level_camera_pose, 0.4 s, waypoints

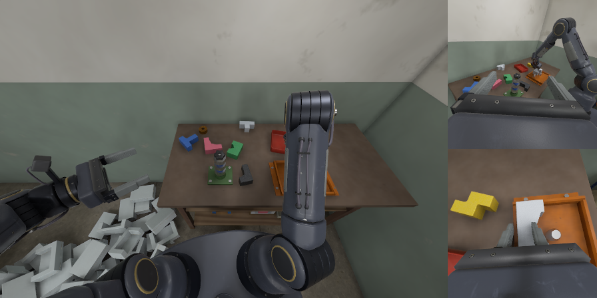R 429 652 455, 61 79 0, 0 0 -100, 38. L -230 352 235, 80 13 59, 60 -10 -79, 110. Camera 700, 0 77 63, 100 0 0
R607663364561579500500500400038 L443588309580513559560490421110

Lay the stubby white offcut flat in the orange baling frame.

R607663363561579500501500400038
